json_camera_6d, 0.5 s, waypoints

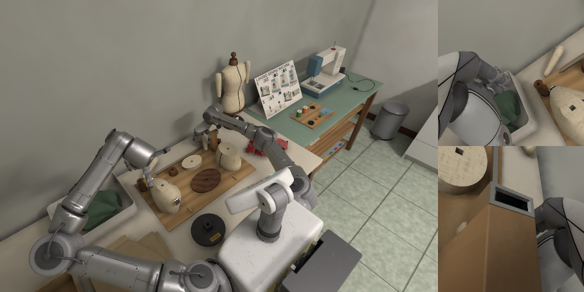R -92 -30 1529, 14 62 77, -96 27 -4, 48, tips 13 19 134, 26 83 135, 6 83 135, -11 43 72. L -289 111 953, 3 73 68, 66 50 -56, 104, tips 9 10 133, 25 -112 135, 6 -113 135, -11 -113 131. Base. Camera 1063, -3 -73 -69
{"right": {"position": [-0.092, -0.030, 1.529], "rotation": [0.233, 0.737, -0.634, -0.962, 0.271, -0.038], "gripper": 0.048, "thumb": [0.013, 0.019, 0.134], "index": [0.026, 0.083, 0.135], "middle": [0.006, 0.083, 0.135], "ring": [-0.011, 0.043, 0.072]}, "left": {"position": [-0.289, 0.111, 0.953], "rotation": [0.754, -0.467, 0.463, 0.657, 0.501, -0.564], "gripper": 0.104, "thumb": [0.009, 0.010, 0.133], "index": [0.025, -0.112, 0.135], "middle": [0.006, -0.113, 0.135], "ring": [-0.011, -0.113, 0.131]}, "base": [0.000, 0.000, 0.000]}

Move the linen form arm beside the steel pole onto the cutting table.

{"right": {"position": [-0.092, -0.030, 1.529], "rotation": [0.233, 0.738, -0.634, -0.962, 0.271, -0.037], "gripper": 0.027, "thumb": [0.015, 0.032, 0.135], "index": [0.025, 0.074, 0.136], "middle": [0.006, 0.074, 0.136], "ring": [-0.011, 0.043, 0.071]}, "left": {"position": [-0.289, 0.110, 0.953], "rotation": [0.754, -0.467, 0.463, 0.657, 0.502, -0.563], "gripper": 0.104, "thumb": [0.009, 0.010, 0.133], "index": [0.025, -0.112, 0.135], "middle": [0.006, -0.113, 0.135], "ring": [-0.011, -0.113, 0.131]}, "base": [0.000, 0.000, 0.000]}
